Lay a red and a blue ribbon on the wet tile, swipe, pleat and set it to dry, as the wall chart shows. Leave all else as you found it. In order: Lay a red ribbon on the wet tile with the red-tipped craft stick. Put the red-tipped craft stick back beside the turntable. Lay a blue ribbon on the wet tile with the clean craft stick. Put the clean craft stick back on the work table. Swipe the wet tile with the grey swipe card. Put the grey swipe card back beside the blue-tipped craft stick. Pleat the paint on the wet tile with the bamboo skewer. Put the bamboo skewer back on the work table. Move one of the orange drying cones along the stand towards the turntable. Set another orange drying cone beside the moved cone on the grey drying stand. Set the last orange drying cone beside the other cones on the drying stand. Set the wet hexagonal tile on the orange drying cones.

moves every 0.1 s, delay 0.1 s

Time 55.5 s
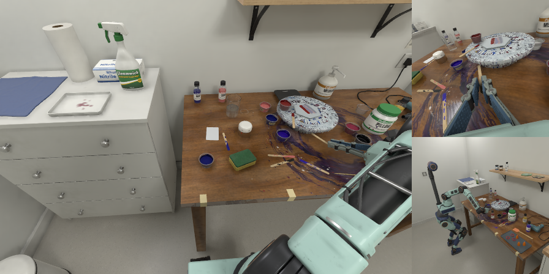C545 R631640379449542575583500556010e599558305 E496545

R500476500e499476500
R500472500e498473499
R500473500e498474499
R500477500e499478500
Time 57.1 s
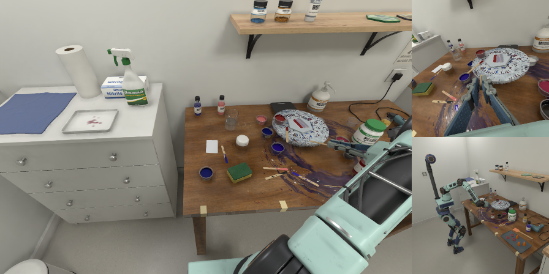C545 R630640379449543574582500557010e599557305 E496545

R464501495495492496500
R453501494493490495500
R445501492492488494500
R440501492491487492500
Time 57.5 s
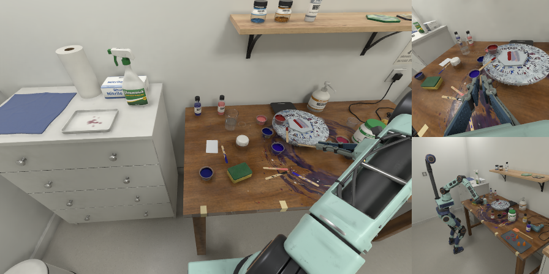C545 R615641376444551566576499565010e591548308 E496545

R440501492491487491500
R440501491492486492500
R439501491493486492500
R439501492493486491500
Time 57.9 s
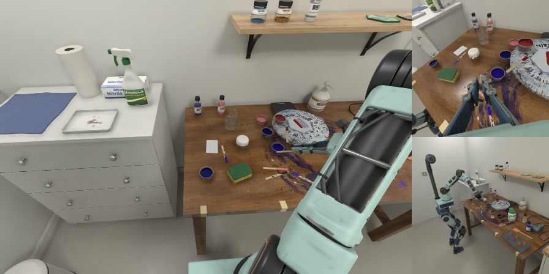C545 R588641373441565548562499578010e574534312 E496545

R439500492493486490500
R440501492494487490500
R440501492495487490500
R440501492495487490500
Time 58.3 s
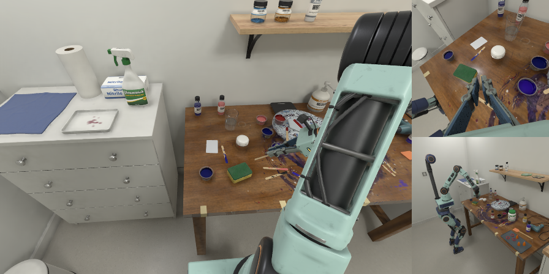C545 R561642369444577529545499589010e555523310 E496545

R439500492495487490500
R441500492496487490500
R443501493497487490500
R450501494498490491500
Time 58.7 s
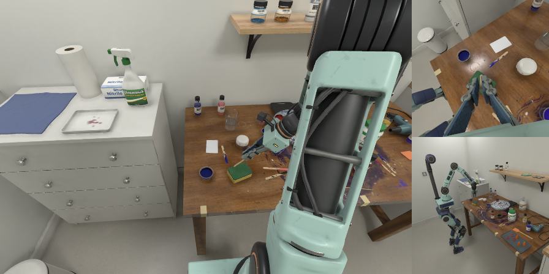C545 R535642365453587514526499596010e538515305 E496545

R459500495498492493500
R472500496498494496500
R483500498499496497500
R492500499500498499500
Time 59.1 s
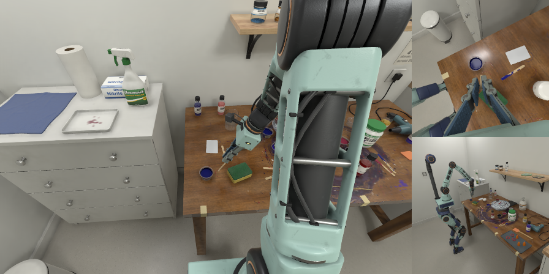C545 R517643362462592505514500599010e528513302 E496545

hold
hold
R496502499
R491505497
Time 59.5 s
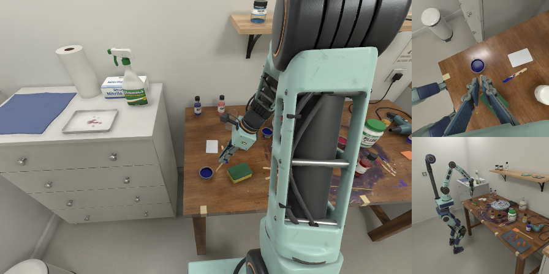C545 R515643362463593505512500599010e527513301 E496545

R489509496
R490512497500499500500
R494514498
R498515500
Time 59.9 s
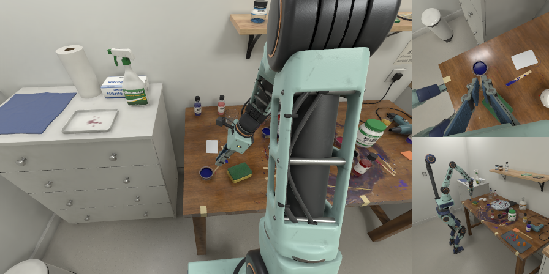C545 R511646361463593504511500599010e526514303 E496545

R500516500
R500516500
R500513500
R499511500
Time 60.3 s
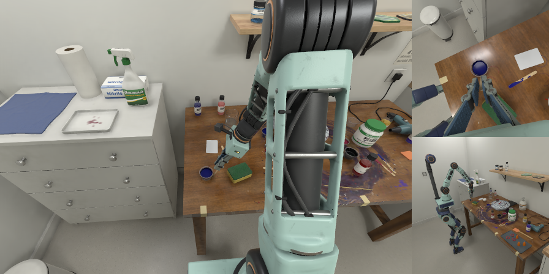C545 R510653361463593504511500599010e527517308 E496545

hold
hold
R499501500
hold
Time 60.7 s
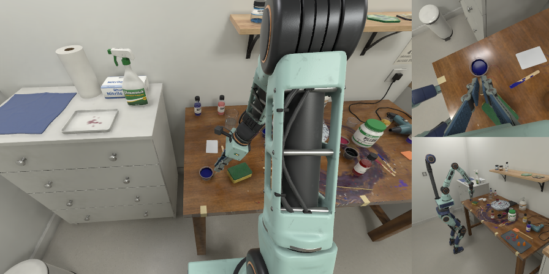C545 R510656361463593504511500599010e527518310 E496545

hold
R500499500
R501496500
R503491500
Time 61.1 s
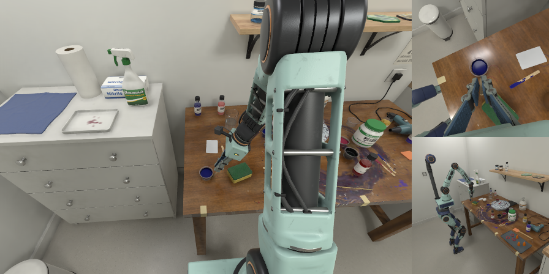C545 R510656360463593504511500599010e527518310 E496545

R505487499
R507483499500500501500
R508480499500500504500
R511480499501500508500
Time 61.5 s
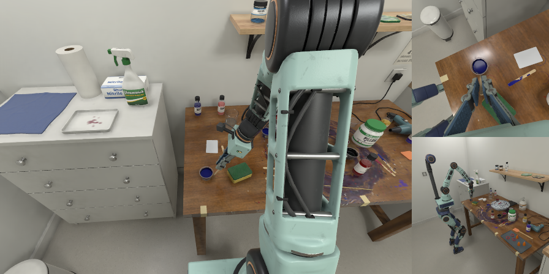C545 R512650360462592504511500599010e528515306 E496545

R512483498501500512500
R512488498501500515500
R510492499501500516500
R507495499501500513500
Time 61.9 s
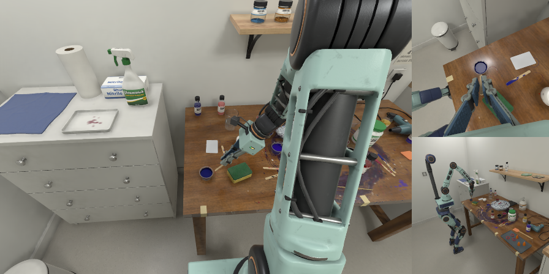C545 R517643360447585506511500599010e535515304 E496545

R505498499501500509500
R503499500501500505500
hold
hold
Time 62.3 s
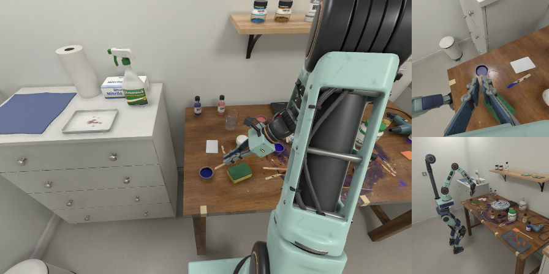C545 R519641359435576507511500599010e541517308 E496545

hold
R496502500500500499500
R491503501500500498500
R484505502499500497500
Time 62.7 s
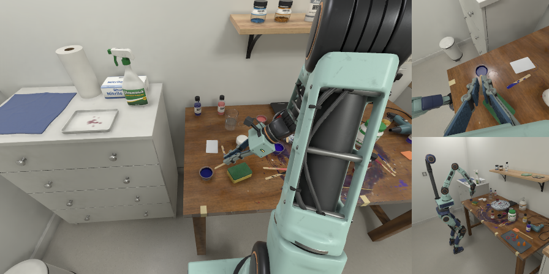C545 R519642359436576507511500599010e541517308 E496545

R479507503499500496500
R479509503500500496500
R482510503500500496500
R489511502
